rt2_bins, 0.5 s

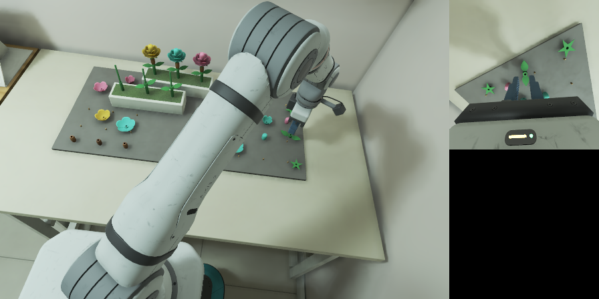R 567 -354 57, -1 1 -100, -93 37 1, 22. Base. Camera 13 -130 738, 54 -2 -84, 9 -99 8

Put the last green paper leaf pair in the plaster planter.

0 127 128 108 128 128 128 205 128 128 128
